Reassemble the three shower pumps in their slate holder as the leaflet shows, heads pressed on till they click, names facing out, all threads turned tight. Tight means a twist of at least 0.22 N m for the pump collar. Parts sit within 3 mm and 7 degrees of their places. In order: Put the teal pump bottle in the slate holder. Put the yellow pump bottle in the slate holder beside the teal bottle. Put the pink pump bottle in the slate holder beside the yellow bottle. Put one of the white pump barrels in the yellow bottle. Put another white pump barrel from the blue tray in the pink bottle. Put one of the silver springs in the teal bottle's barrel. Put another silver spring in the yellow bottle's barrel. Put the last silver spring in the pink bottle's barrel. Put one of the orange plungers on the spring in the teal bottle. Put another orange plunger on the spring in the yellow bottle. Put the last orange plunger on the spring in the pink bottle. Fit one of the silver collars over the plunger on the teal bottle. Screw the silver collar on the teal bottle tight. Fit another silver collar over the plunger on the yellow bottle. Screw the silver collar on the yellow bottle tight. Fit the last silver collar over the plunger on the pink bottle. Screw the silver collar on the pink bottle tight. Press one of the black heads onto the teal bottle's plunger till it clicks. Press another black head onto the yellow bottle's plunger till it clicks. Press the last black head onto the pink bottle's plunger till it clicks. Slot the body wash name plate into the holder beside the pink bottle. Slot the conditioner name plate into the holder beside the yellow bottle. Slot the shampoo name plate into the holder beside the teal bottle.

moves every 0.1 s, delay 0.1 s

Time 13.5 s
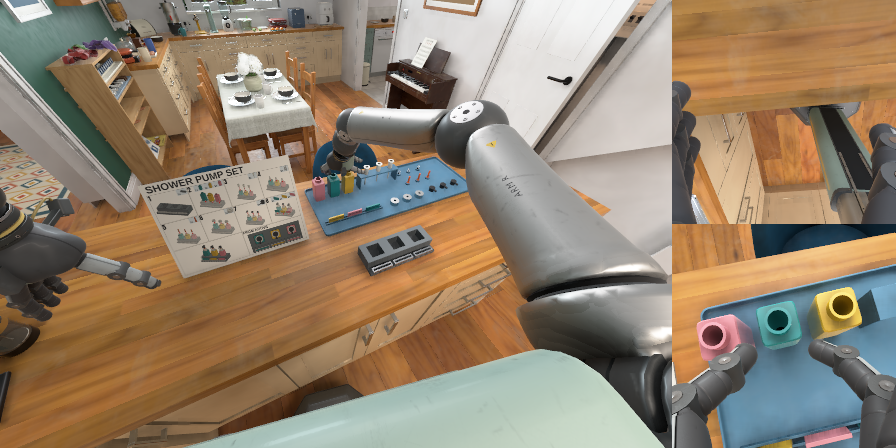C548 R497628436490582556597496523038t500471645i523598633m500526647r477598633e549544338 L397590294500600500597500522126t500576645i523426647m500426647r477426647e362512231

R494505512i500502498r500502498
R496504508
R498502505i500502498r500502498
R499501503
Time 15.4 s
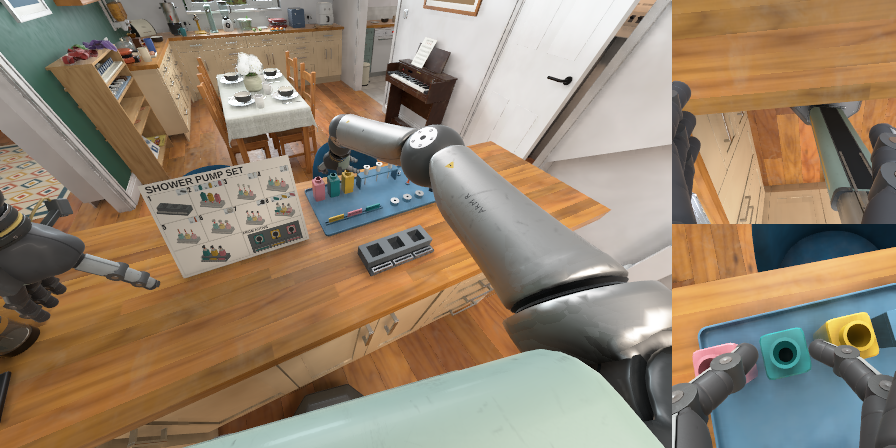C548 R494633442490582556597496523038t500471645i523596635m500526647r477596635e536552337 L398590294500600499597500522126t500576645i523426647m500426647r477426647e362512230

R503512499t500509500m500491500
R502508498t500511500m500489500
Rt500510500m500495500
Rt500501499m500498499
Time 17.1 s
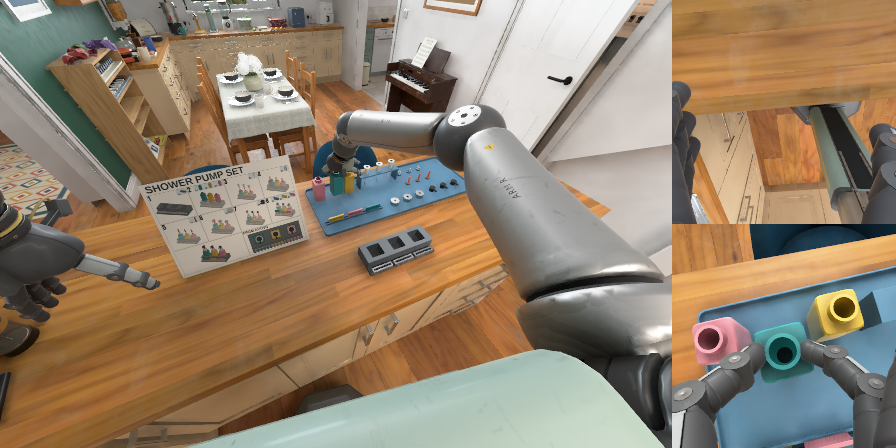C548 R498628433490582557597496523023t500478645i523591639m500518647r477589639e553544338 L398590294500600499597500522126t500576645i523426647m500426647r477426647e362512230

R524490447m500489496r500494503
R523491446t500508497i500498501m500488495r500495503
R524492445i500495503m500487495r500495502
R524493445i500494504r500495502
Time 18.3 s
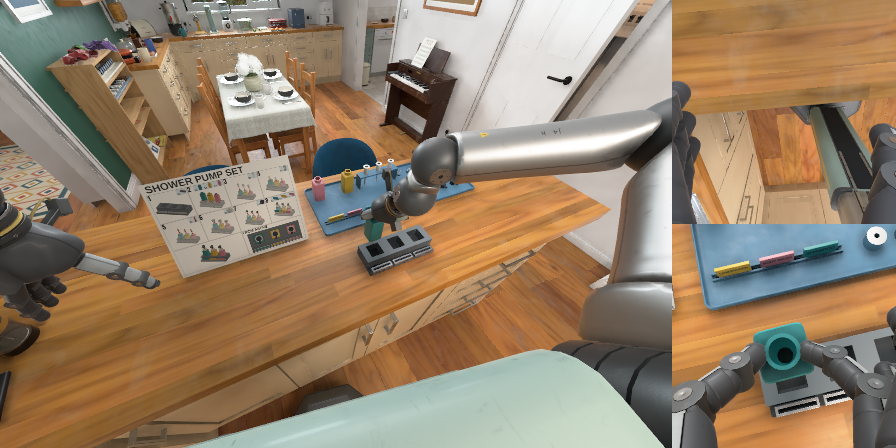C548 R527618366489581557597497523021t500479645i523579644m500518646r477578645e604535320 L397590294500600499597500522126t500576645i523426647m500426647r477426647e362512231

R504514492499500500500t500505499m500494498e501503500
R500509498t500504499i500504498m500495498r500504498e499504502
Ri500506497r500506497
Ri500507496r500507496
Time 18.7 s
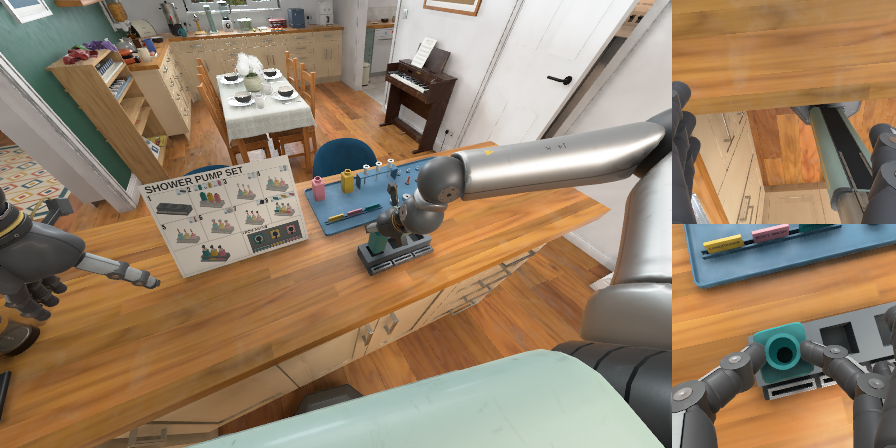C548 R530624360490582556597497523022t500478645i523579645m500518646r477579645e606537319 L397590295500600499597501522126t500576645i523426647m500426647r477426647e362511231

Ri500506497r500506497
R501499498 L501499498
hold
hold
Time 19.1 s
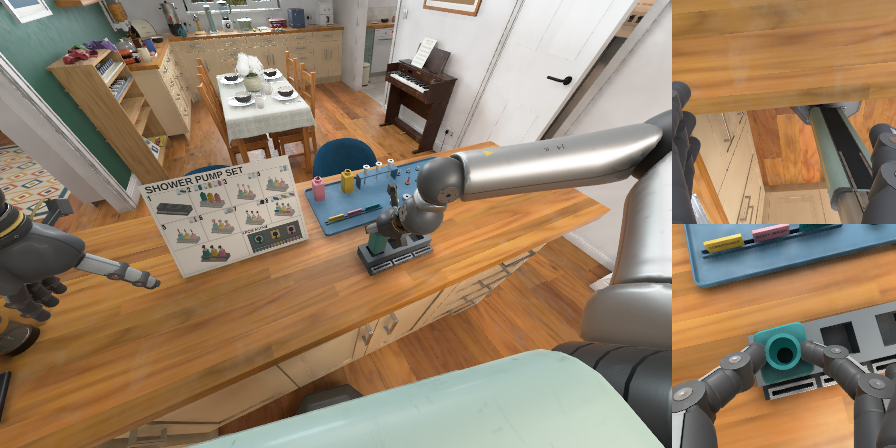C548 R530624360490582556597497523022t500478645i523587641m500519646r477586641e606537319 L397590294500600499597501522126t500576645i523426647m500426647r477426647e362512231

R499500500
Ri500501499r500501499
hold
hold
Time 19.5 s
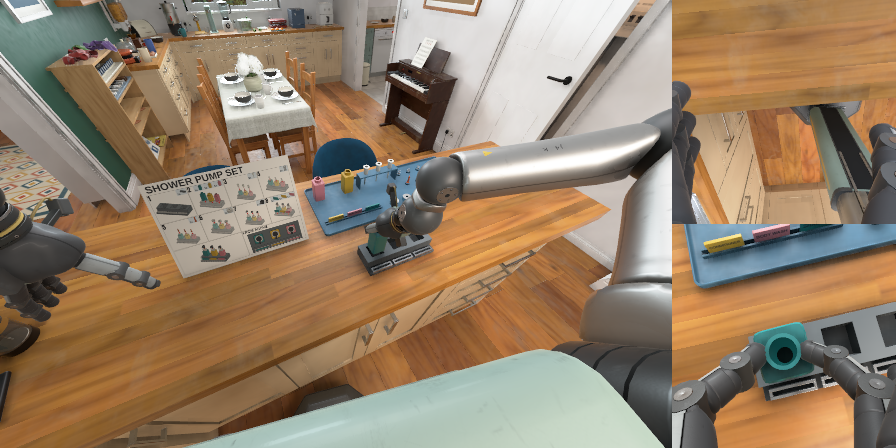C548 R529624361490582556597497523022t500478645i523587640m500519646r477587640e605537319 L398590294500600499597501522126t500576645i523426647m500426647r477426647e362512231

R500502499500501500500
R500505500500502500500
R500507500500502500500
R500507499
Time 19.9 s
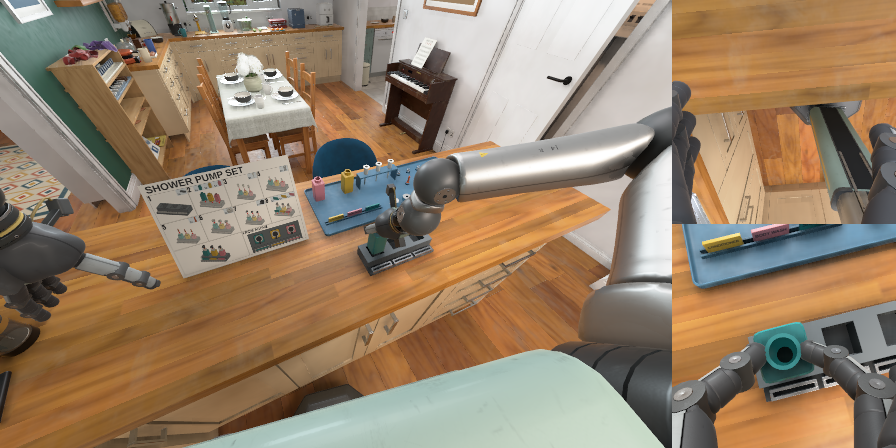C548 R529626361490582556598497522022t500478645i523588640m500519646r477588640e604538320 L397590294500600499597501522126t500576645i523426647m500426647r477426647e362512231

R500506499
R501505499
R501503498
hold
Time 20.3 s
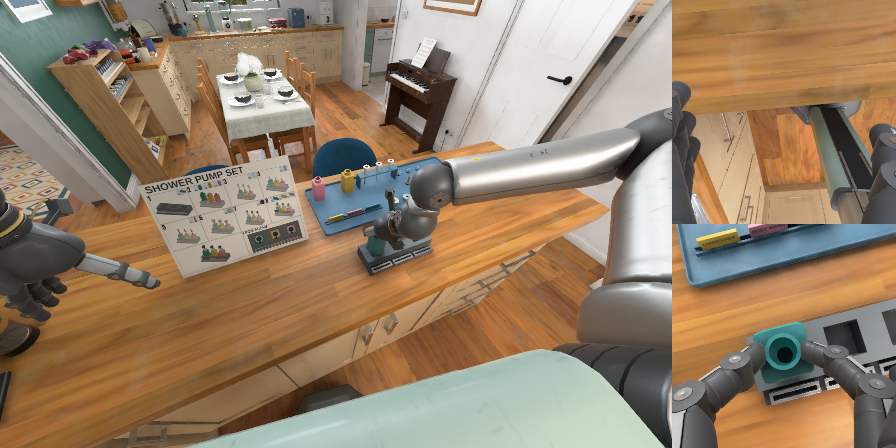C548 R529629361491582557598497521022t500478645i523588640m500519646r477588640e604539321 L398590294500600499597501522126t500576645i523426647m500426647r477426647e362512231

hold
hold
R500505499
R501512499500501500500
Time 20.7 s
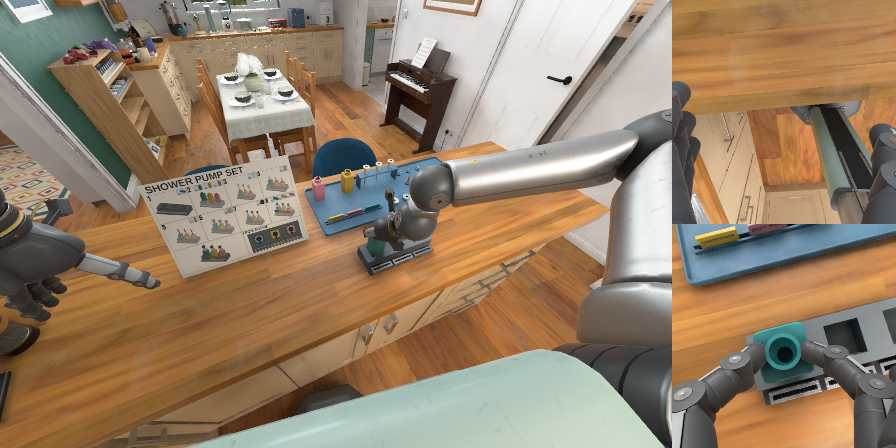C548 R529629361491582557598497521022t500478645i523588640m500519646r477588640e604540321 L398590294500600499597501522126t500576645i523426647m500426647r477426647e362512231

R501515499
R501514498t500503499m500496499
R501508498t500501500m500499500
Rt500499500m500501500
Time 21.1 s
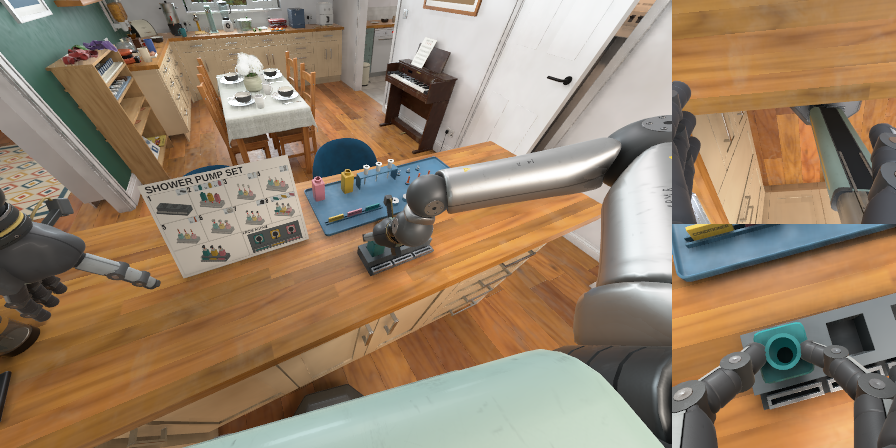C548 R529635361492582557598496520022t500478645i523588640m500519646r477588640e603543322 L398590294500600499597501522126t500576645i523426647m500426647r477426647e362512231

hold
R500499499t500499500m500501500
Rt500499500m500501500
Rt500496500m500503500
Rt500494500i500505497m500506500r500505497
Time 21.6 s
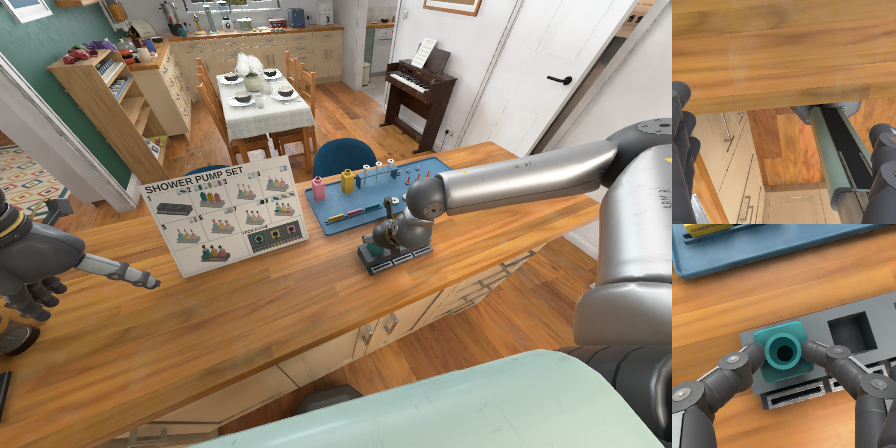C548 R529635361491582557598496520026t500477645i523588640m500520647r477588640e603544322 L398590294500600499597500522126t500576645i523426647m500426647r477426647e362512231

Rt500495500i500509494m500506500r500509494
Ri500510493r500510493
Ri500509493r500509493
Ri500506495r500506495
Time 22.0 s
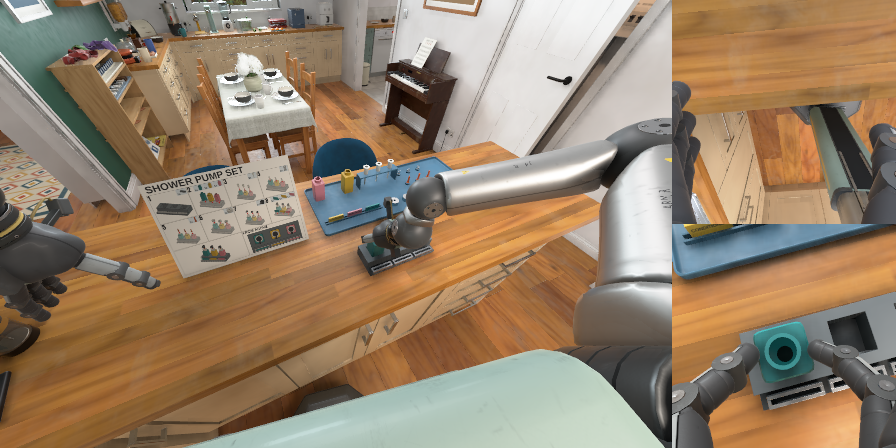C548 R529635361491582557598496520036t500472645i523596635m500526647r477595635e603543322 L398590294500600499597501522126t500576645i523426647m500426647r477426647e362512231

Rr500504497
Ri500502498
Rr500501499
Ri500501499
hold
R501498499
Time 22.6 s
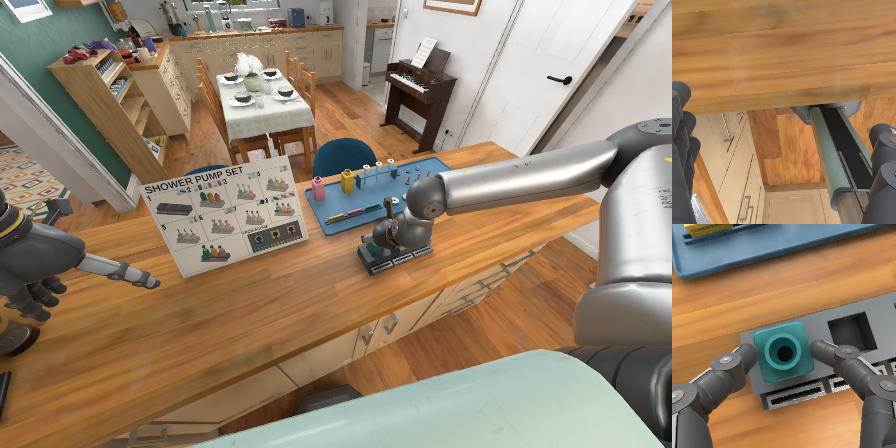C548 R529635361491582557598496520038t500471645i523602629m500527647r477602630e603543322 L398590294500600499597501522126t500576645i523426647m500426647r477426647e362512231

R501494499
R500488500
R498481507
R496477518500499500500e498487499
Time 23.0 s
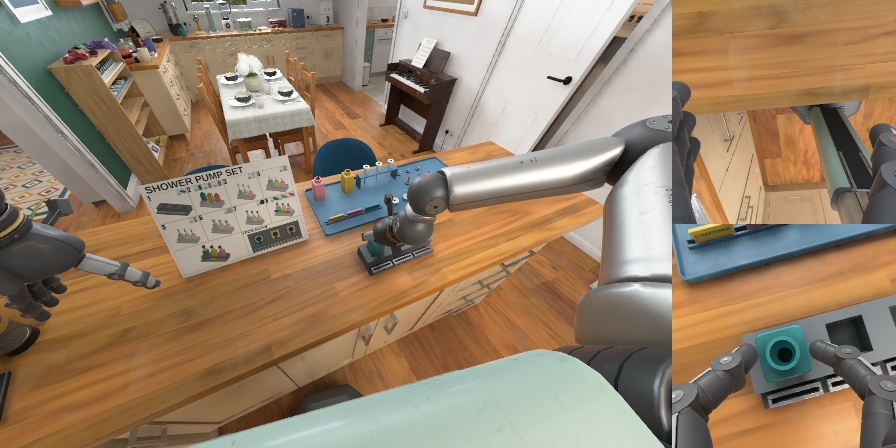C548 R529632361491582557598497520038t500471645i523602629m500527647r477602629e603542322 L397590294500600499597501522126t500576645i523426647m500426647r477426647e362512231

R492483535e493490503
R489493548500498500500e487496508
R488500554500498500500
R489501556501498500500
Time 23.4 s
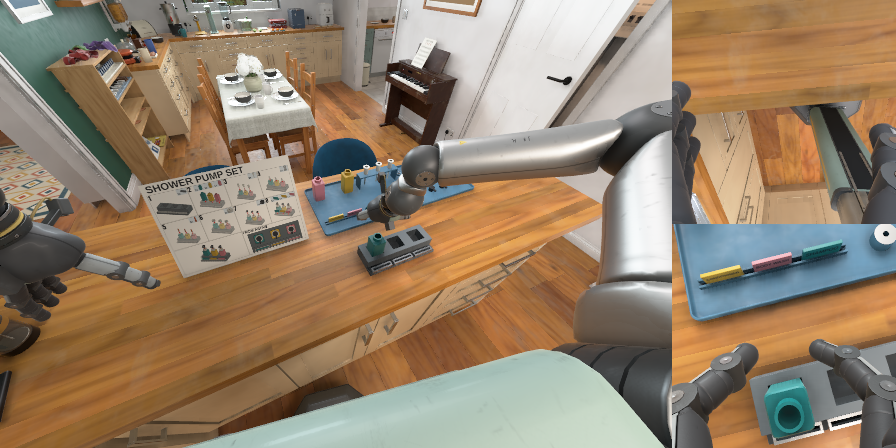C548 R525627378490582556597496522038t500471645i523602629m500527647r477602629e600538323 L397590295500600499597501522126t500576645i523426647m500426647r477426647e362512231

R489501556501498500500
R489500555501498500500
R488500554501498500500
R488501555501498501500
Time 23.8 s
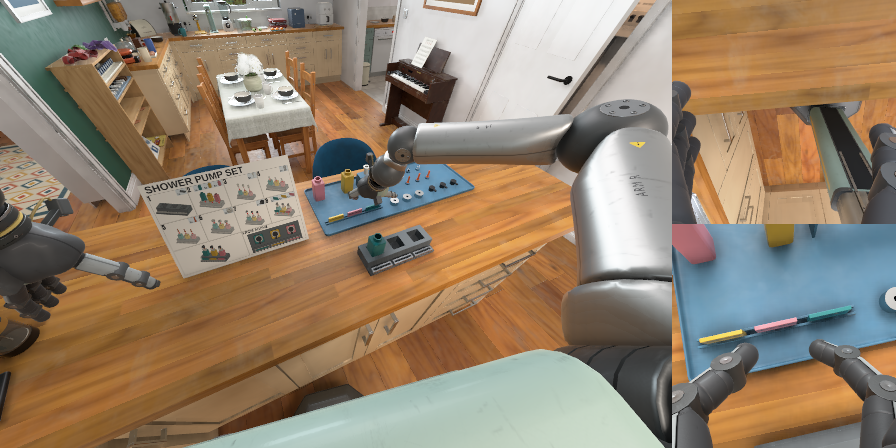C548 R519627405489582556597496525038t500471645i523602629m500527647r477602629e588541330 L398590294500600499597501522126t500576645i523426647m500426647r477426647e362512231

R488501555501498501500
R489501555500498500500
R489501555
R489502553501499500500
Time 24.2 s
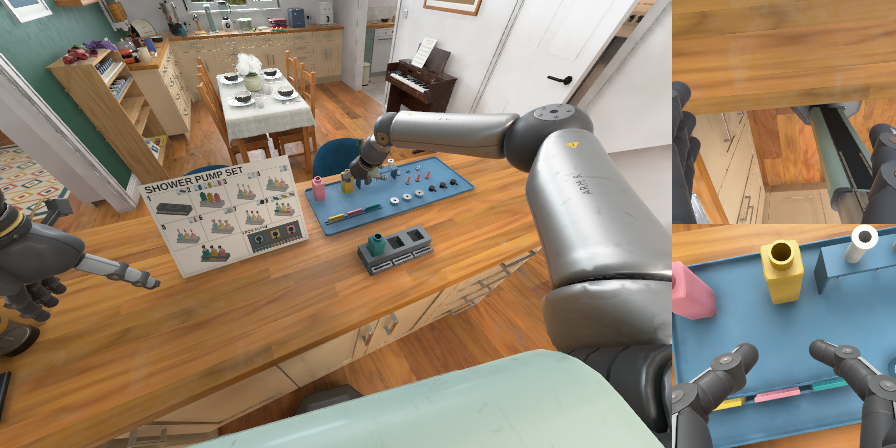C548 R515628427487583555596497528038t500471645i523602629m500527647r477602629e576544335 L398590294500600499597501522126t500576645i523426647m500426647r477426647e362512230

R490502546501498500500
R492502537e442517505
R496501525e451516502
R497498515e463513499
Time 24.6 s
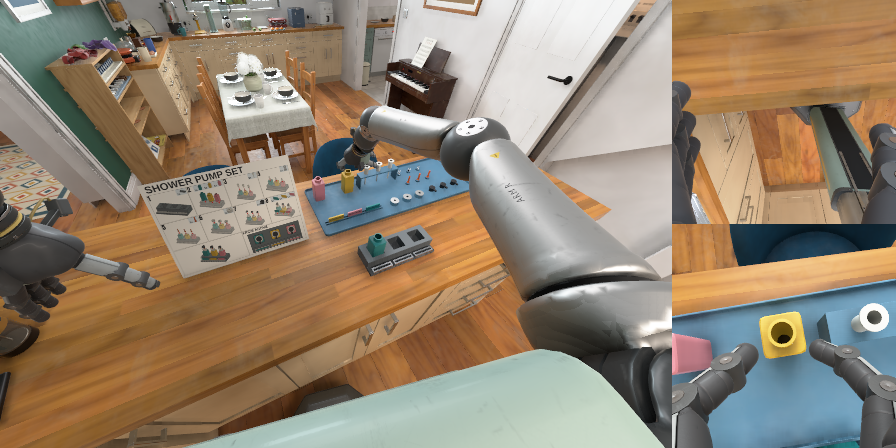C548 R510629445486582555595497530038t500471645i523602629m500527647r477602629e553550338 L398590294500600499597501522126t500576645i523426647m500426647r477426647e362512230

R500498506501500500500e479509499
Re489506499
R503500498501500500500
hold
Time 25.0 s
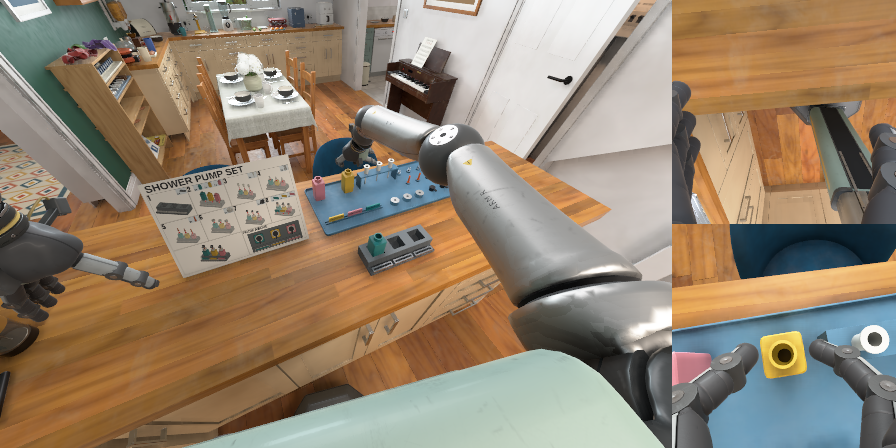C548 R510628449486582555595497530038t500471645i523602629m500527647r477602629e545553338 L398589294500600499597500522126t500576645i523426647m500426647r477426647e362512230

hold
hold
hold
R501498497
R502498496
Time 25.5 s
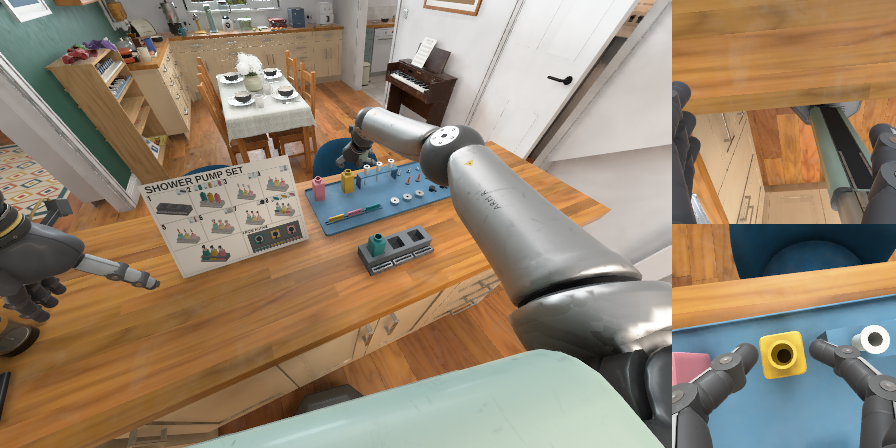C548 R510629449486582556595496530038t500471645i523602629m500527647r477602629e545553338 L398590294500600499597500522126t500576645i523426647m500426647r477426647e362512230

hold
hold
hold
hold
R501503498
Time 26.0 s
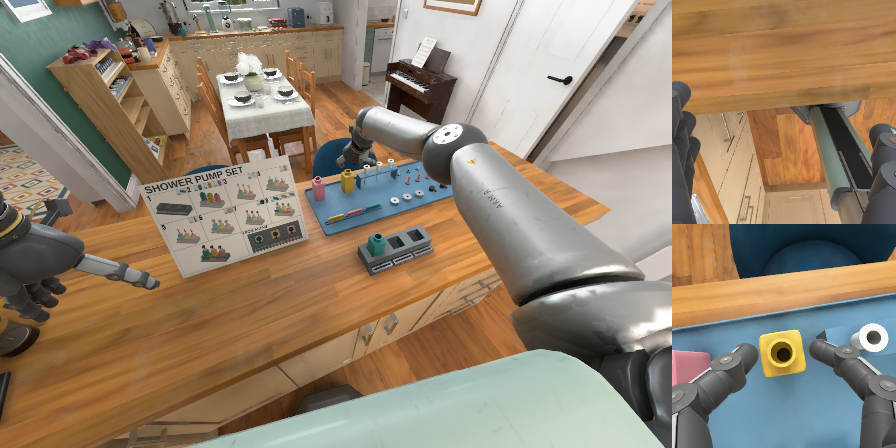C548 R510628448486582556595496530038t500471645i523602629m500527647r477602629e546552338 L398590294500600499597500522126t500576645i523426647m500426647r477426647e362512230

R501508498
R501514497
R501516498t500502500m500498500
R501515498t500506500m500495500
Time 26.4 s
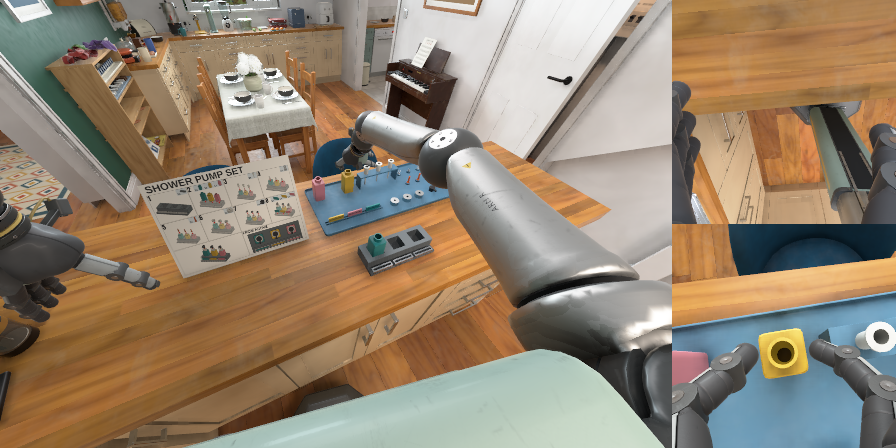C548 R510632449486582556595496530038t500471645i523602629m500527647r477602629e545555338 L398590294500600499597500522126t500576645i523426647m500426647r477426647e362512230

R501510498t500509500m500491500
R501504497t500511500m500489500
Rt500502499m500497499
R502499497t500504498i500498502m500494497r500498502
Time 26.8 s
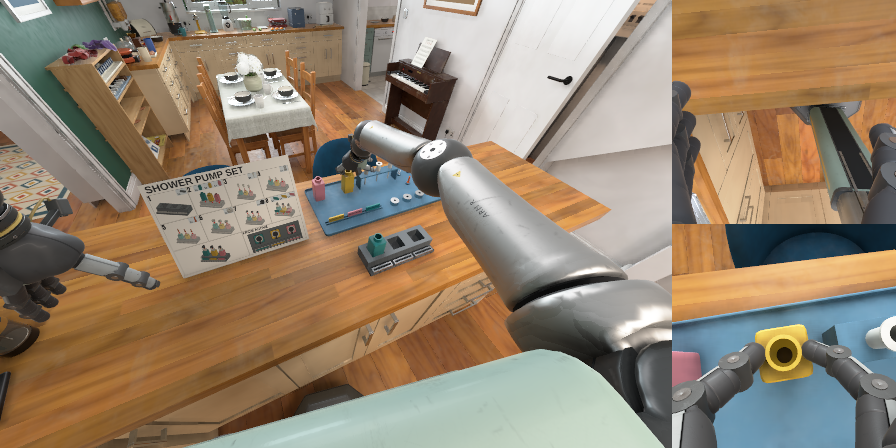C548 R509637449486582556595496530024t500478645i523602629m500520647r477602629e543559337 L398590294500600499597500522126t500576645i523426647m500426647r477426647e362512230

Rt500507497i500495504m500488495r500495504
Rt500508497i500494505r500494505
Ri500494505m500488496r500494505
Rt500508498i500494505r500494505
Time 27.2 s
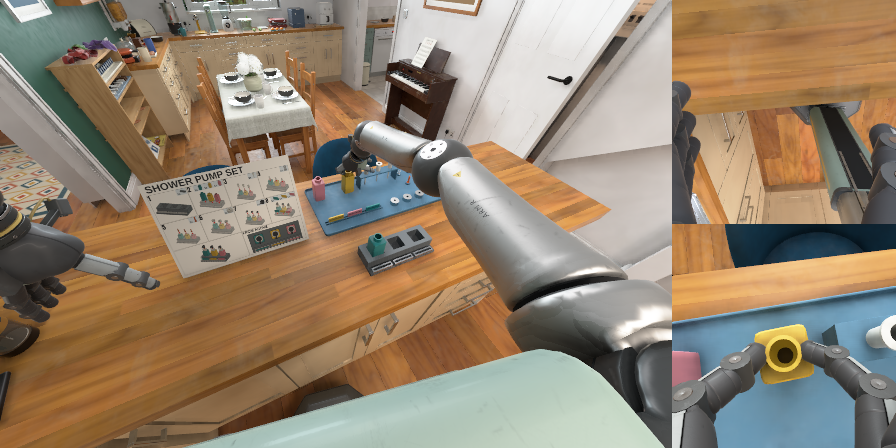C548 R509637449486582556595496530022t500479644i523598632m500519646r477598633e543559338 L398590294500600499597500522126t500576645i523426647m500426647r477426647e362512230

Ri500493505r500493505
R502497497i500493504r500493504
R502493497i500493504r500493504
R503487496i500493504r500493504
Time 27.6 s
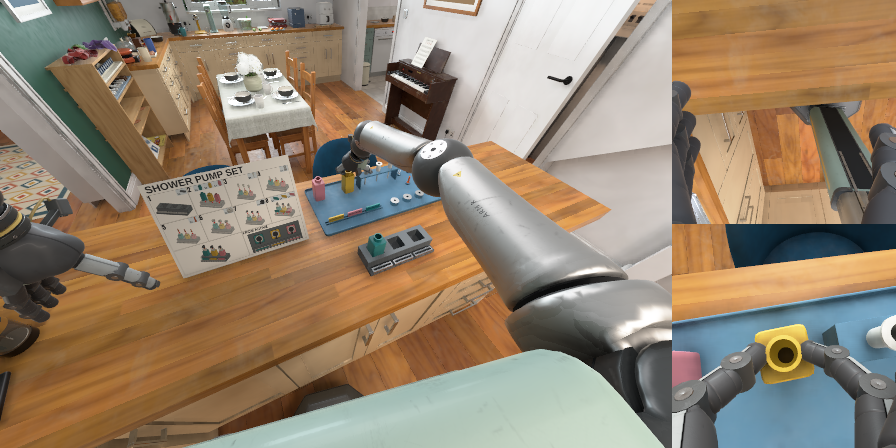C548 R509637448486582556595496530022t500479645i523590638m500519646r477590638e543558338 L398590294500600499597500522126t500576645i523426647m500426647r477426647e362512230

R507481488i500493504r500493504
R512476478i500493504r500493504e542476501
R517480468i500493503r500493503
R520487461
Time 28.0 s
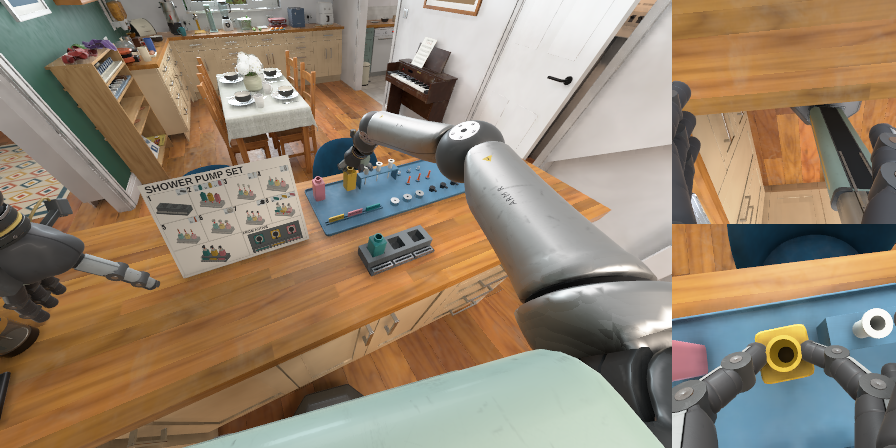C548 R512630444486582556595496530022t500479645i523582643m500519646r477582643e555550338 L398590294500600499597500522126t500576645i523426647m500426647r477426647e362512230

R522491456
R523491452e554490484
R525492447e553492481
R526492445
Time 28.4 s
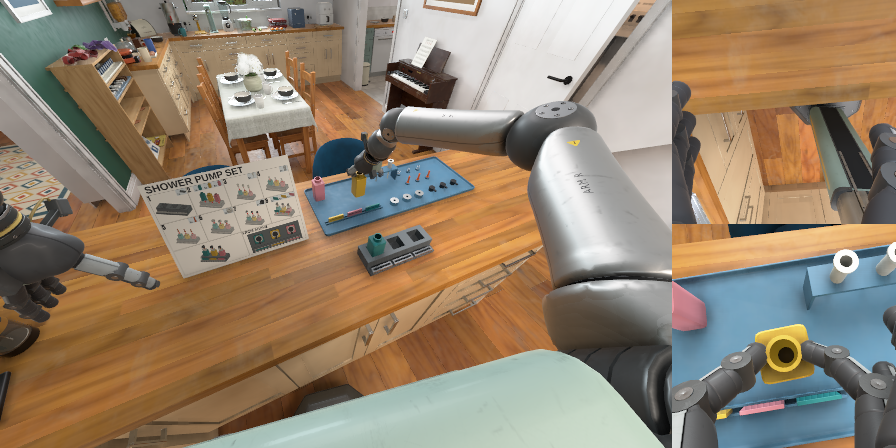C548 R520626426486581556595496530022t500479645i523577645m500519646r477577645e580543334 L398590294500600499597500522126t500576645i523426647m500426647r477426647e362512230

R527492446
R527493446
R526493446
R526493446
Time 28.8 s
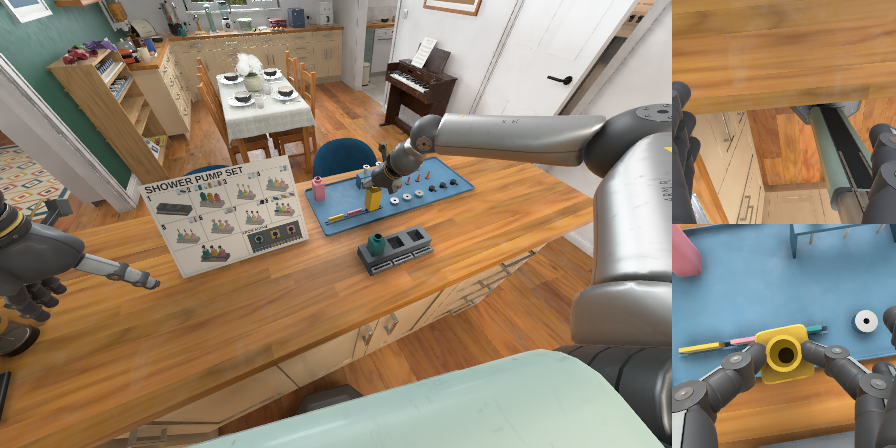C548 R531622403486581556595496530022t500479645i523577645m500519646r477577645e601540323 L398590294500600499597500522126t500576645i523426647m500426647r477426647e362512230

R527493446
R526493447e534504466
R524497451e529504467
R520505460
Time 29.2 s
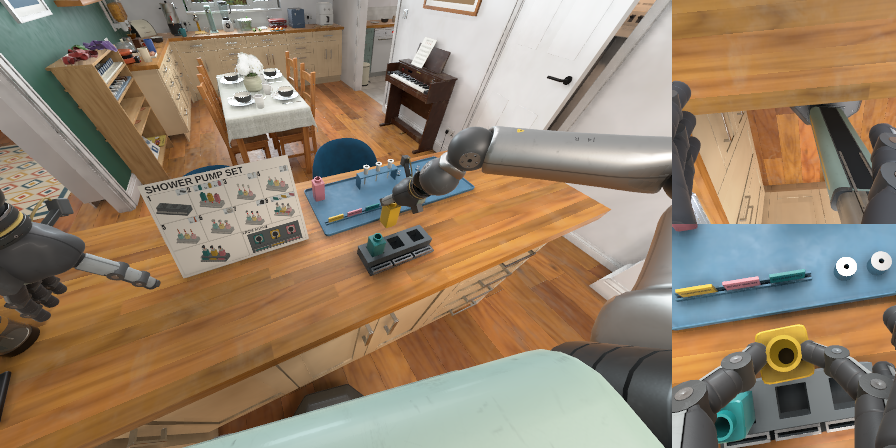C548 R542619380485581556595496530022t500479645i523577645m500519646r477577645e618541308 L397590294500600499597500522126t500576645i523426647m500426647r477426647e362512231

R514511472
R507515486
R502513496
R500506500
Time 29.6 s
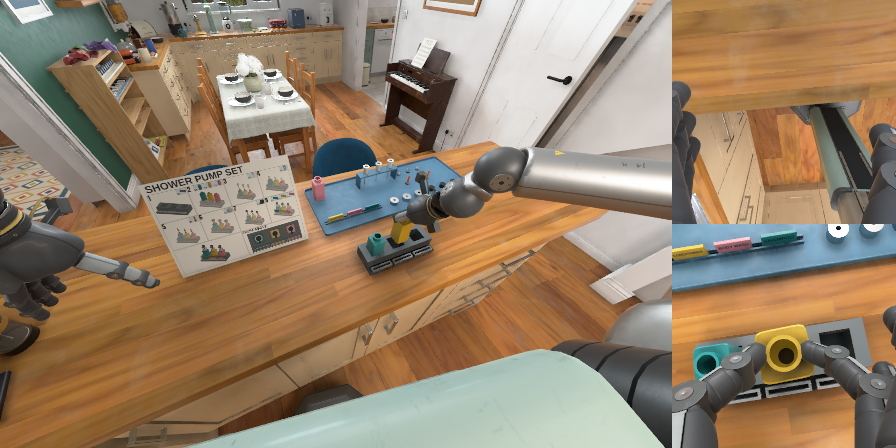C548 R548622368485582556595496530022t500479645i523577645m500519646r477577645e625545300 L397589295500600499597501522126t500576645i523426647m500426647r477426647e362511231

hold
hold
hold
hold
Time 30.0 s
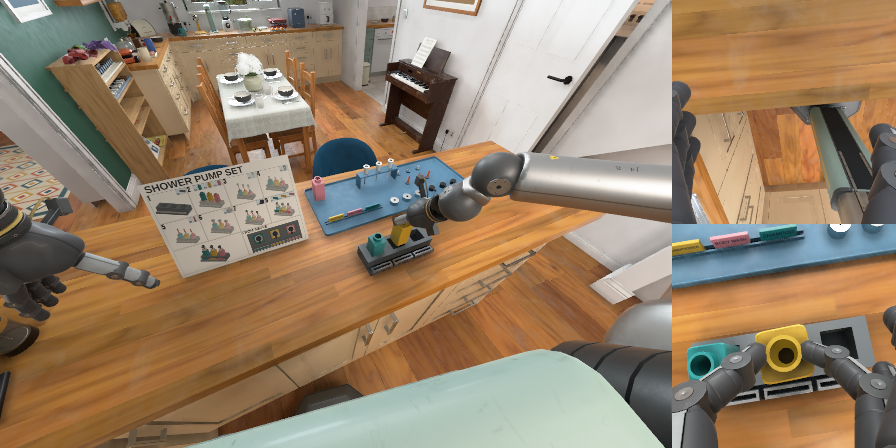C548 R549624368486582555595496530022t500479645i523577645m500519646r477577645e625545299 L397589294500600499597501522126t500576645i523426647m500426647r477426647e362511231

hold
R499500500
hold
R499499499
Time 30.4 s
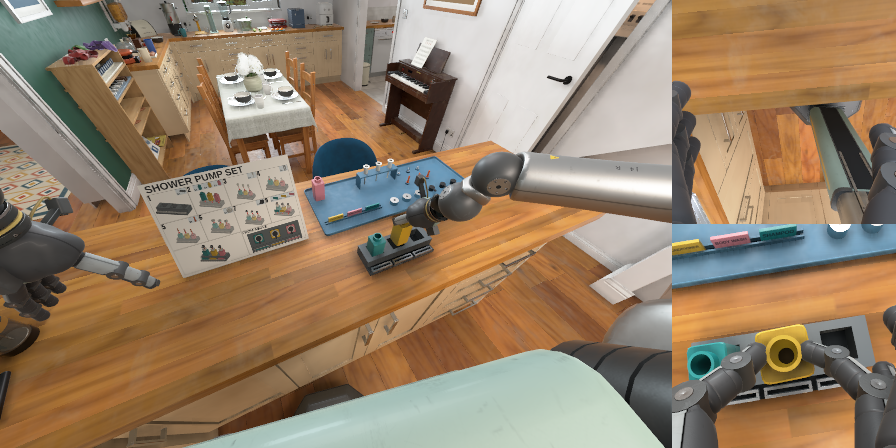C548 R548624368486582555595496530022t500479645i523577645m500519646r477577645e625545300 L397589295500600499597501522126t500576645i523426647m500426647r477426647e362511231

hold
hold
R499501499500501501500
R498504500500503502500
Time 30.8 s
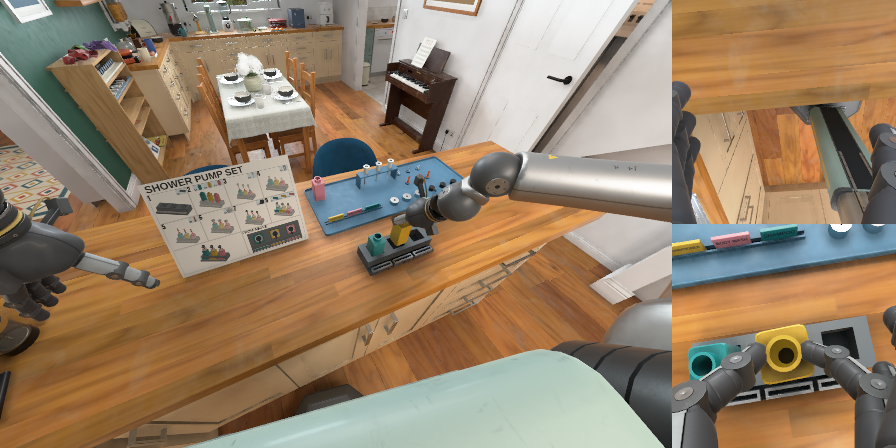C548 R548624368486582556595497530022t500479645i523577645m500519646r477577645e625545300 L397589294500600499597501522126t500576645i523426647m500426647r477426647e362511231

R498507500
R499508499500502501500
R500507499
R500505499
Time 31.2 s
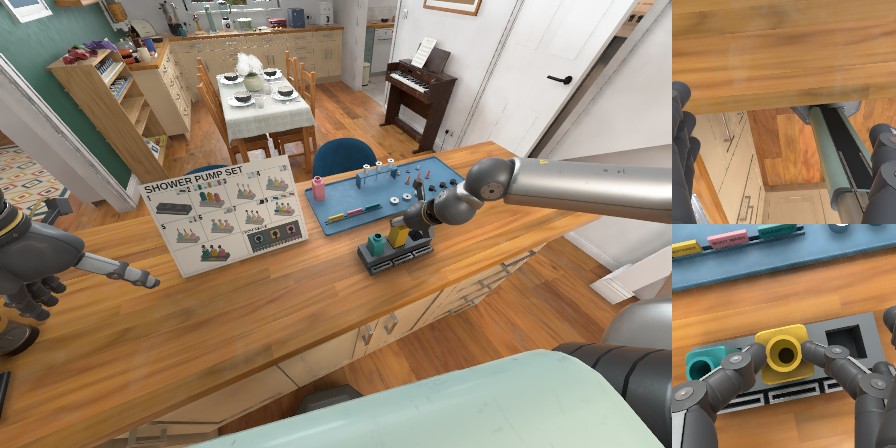C548 R547628368486582556596498526022t500479645i523577645m500519646r477577645e624546301 L397589294500600499597501522126t500576645i523426647m500426647r477426647e362511231

R500502499
hold
hold
R500506498
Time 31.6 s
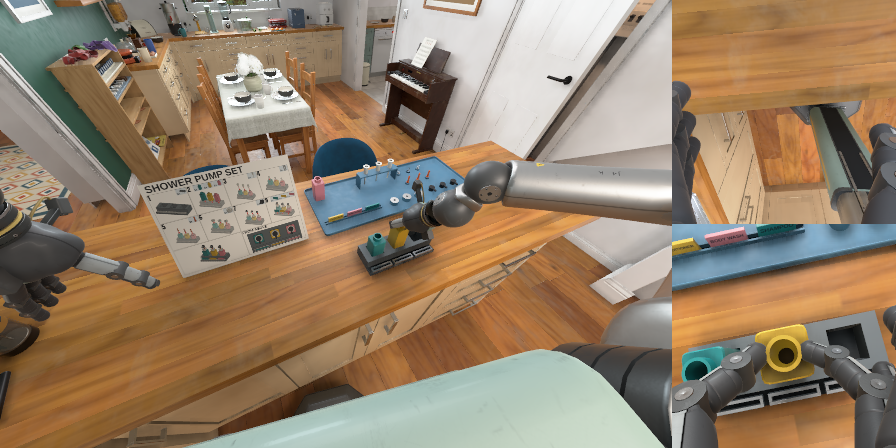C548 R547629369486582556596499526022t500479645i523577645m500519646r477577645e624547301 L397589294500600499597501522126t500576645i523426647m500426647r477426647e362511231

R500512498
R500514499
R501513499500500500500t500506498m500492498
R501508498t500502499m500497499
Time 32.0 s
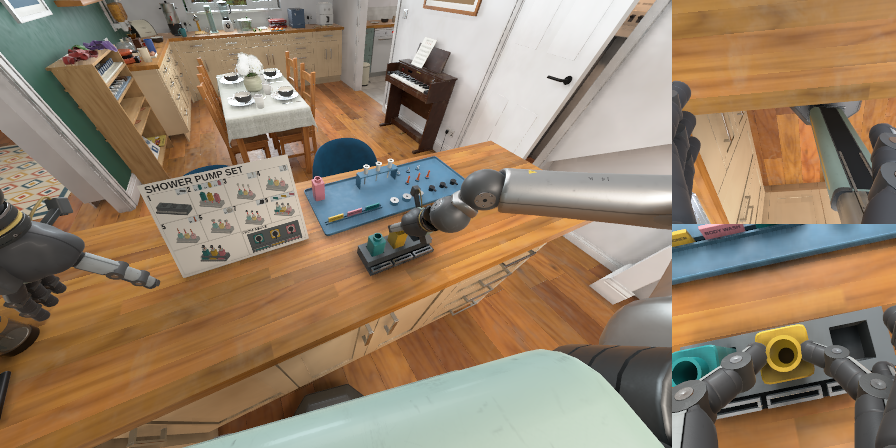C548 R547634369486582556596499526022t500479645i523577645m500519646r477577645e624548302 L397589294500600499597501522126t500576645i523426647m500426647r477426647e362511231

Rt500499500m500500499
R500499499m500501500
Rt500499500
Rt500499500m500501500
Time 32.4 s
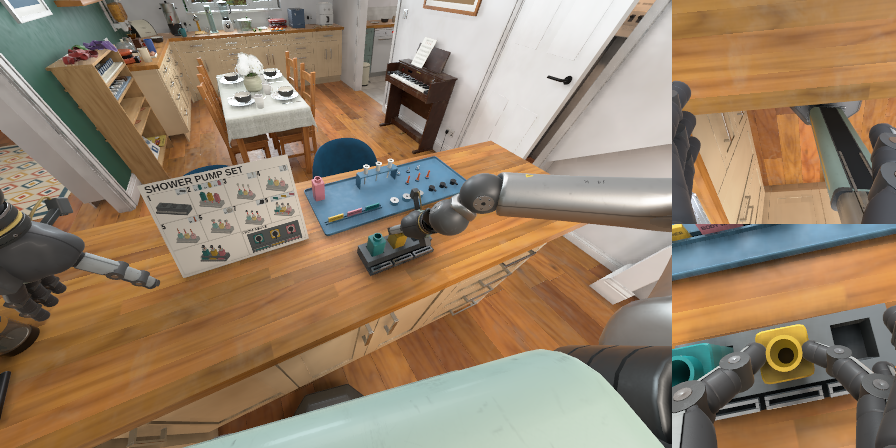C548 R548635368486582556596499527025t500478645i523577645m500521646r477577645e624549302 L397589294500600499597501522126t500576645i523426647m500426647r477426647e362511231

Rt500496500i500502499m500503500r500502499
Rt500494500i500509496m500505500r500509495
Ri500516491m500505500r500514493
Ri500514492r500518490
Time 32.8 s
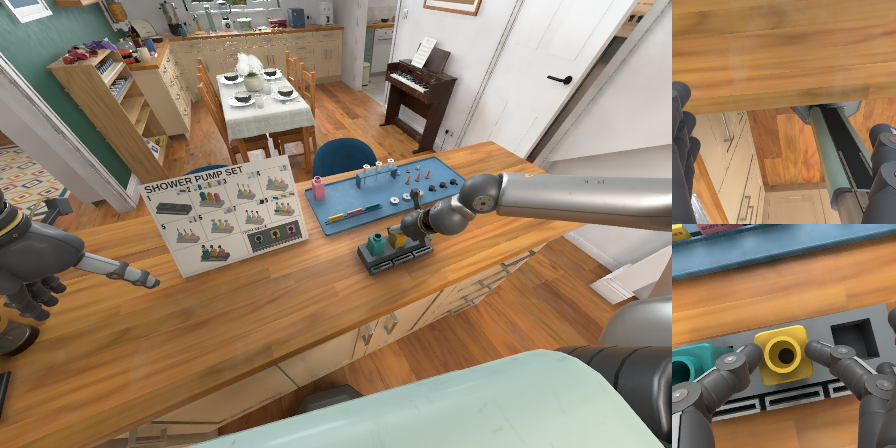C548 R548635368486582556596499527032t500474645i523583643m500524646r477582642e624549302 L397589294500600499597501522126t500576645i523426647m500426647r477426647e362511231

Ri500512492r500512492
Ri500509494r500510492
Ri500508494
Ri500506495r500505496
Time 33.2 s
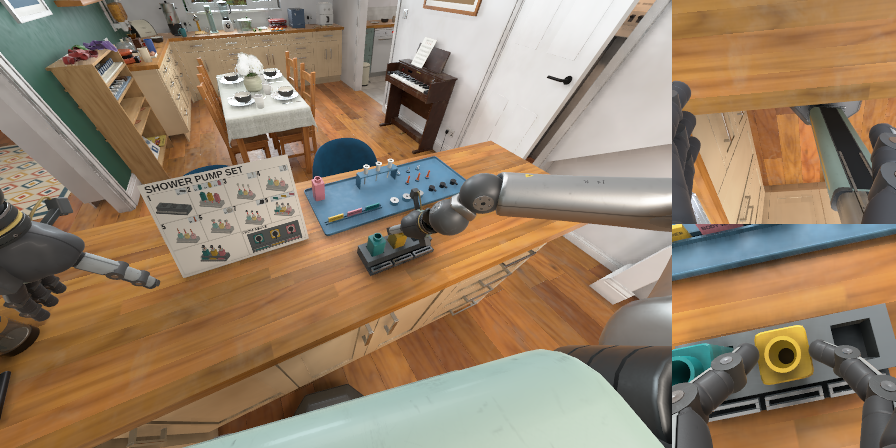C548 R548635368486582556596499527037t500472645i523598633m500526646r477598632e624549302 L397589294500600499597501522126t500576645i523426647m500426647r477426647e362511231

Ri500503497r500503498
hold
hold
R500493499
R499486500
